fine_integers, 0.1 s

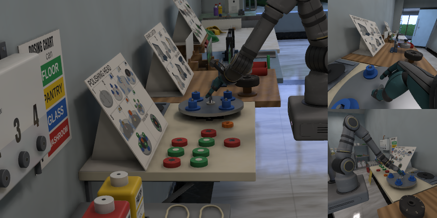R 461 -45 76, 66 -7 -75, -10 -99 0, 21, tips 13 17 104, 12 62 106, 5 38 53. Base. Camera 309 1897 581, 16 -95 -27, -99 -15 -6
46136,-4507,7565,28998,-1499,10994,2067,1260,1662,10437,1247,6206,10573,534,3771,5323,0,0,0

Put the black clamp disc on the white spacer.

50024,-5013,10192,29220,-1167,10719,3884,1259,231,10438,1247,7638,10574,534,3659,5946,14,-18,-5
